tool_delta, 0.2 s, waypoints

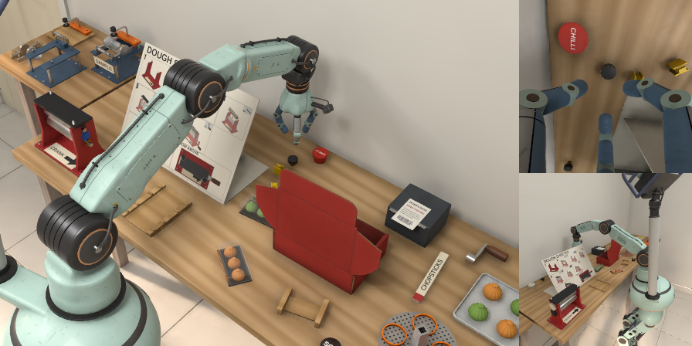R 94 1110 1341, 0 100 1, -86 1 -50, 46, tips 0 -31 147, 27 16 146, -27 15 146. Base. Camera 2076, 0 69 73, 100 0 0

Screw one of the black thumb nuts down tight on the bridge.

R500502527500500500501t500499500i501500500m500500500 B500500500
